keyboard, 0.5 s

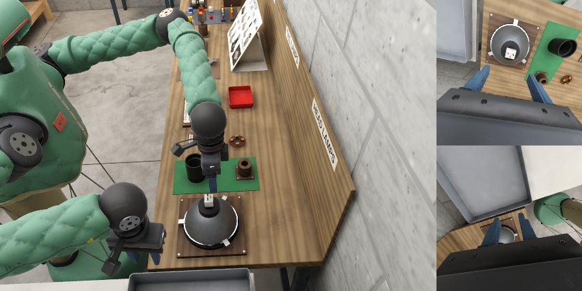R -196 710 341, 0 100 0, -100 0 8, 38. L -47 719 582, 0 100 0, -3 0 100, 80. Base. Camera 1782, -3 72 70, 100 4 0

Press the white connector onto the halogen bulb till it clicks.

L> d1 r2
